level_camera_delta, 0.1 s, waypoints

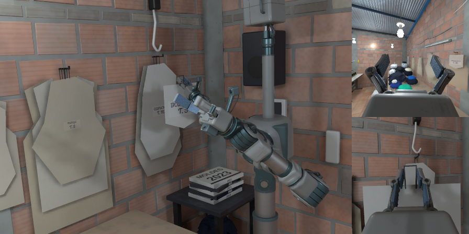R 29 124 1962, -45 -57 69, 84 0 54, 31. L 18 104 889, -73 -57 -37, -46 1 89, 96. Base. Camera 1775, -1 17 99, 100 5 0

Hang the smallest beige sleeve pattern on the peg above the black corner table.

R502501506500500500469 L502497506500500500500 B501501480
